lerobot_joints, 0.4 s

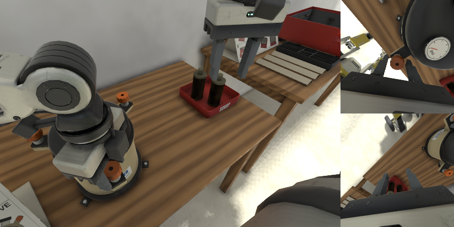R joints 142 70 -114 124 -62 102 74, 312 -281 332, 0 0 -100, 36 93 0, 48. L joints 93 13 -88 116 94 -91 152, 300 -13 198, 0 0 -100, 76 -66 -1, 48. Torso joints 370. Base. Camera 111 -39 506, 62 -34 -70, -48 -88 0
{"right_j1.pos": 142.2, "right_j2.pos": 69.6, "right_j3.pos": -114.3, "right_j4.pos": 123.7, "right_j5.pos": -61.6, "right_j6.pos": 101.6, "right_j7.pos": 74.4, "right_grip.pos": 44, "left_j1.pos": 93.5, "left_j2.pos": 13.4, "left_j3.pos": -88.4, "left_j4.pos": 115.8, "left_j5.pos": 94.4, "left_j6.pos": -90.9, "left_j7.pos": 151.6, "left_grip.pos": 43, "t1.pos": 370.0, "forward.pos": 0.0, "left.pos": 0.0, "turn_left.pos": 0.0}

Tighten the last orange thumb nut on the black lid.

{"right_j1.pos": 142.2, "right_j2.pos": 69.6, "right_j3.pos": -114.4, "right_j4.pos": 123.7, "right_j5.pos": -61.6, "right_j6.pos": 101.6, "right_j7.pos": 74.4, "right_grip.pos": 44, "left_j1.pos": 93.5, "left_j2.pos": 13.4, "left_j3.pos": -88.4, "left_j4.pos": 115.8, "left_j5.pos": 94.4, "left_j6.pos": -90.9, "left_j7.pos": 152.7, "left_grip.pos": 7, "t1.pos": 370.0, "forward.pos": 0.1, "left.pos": 0.0, "turn_left.pos": 0.0}
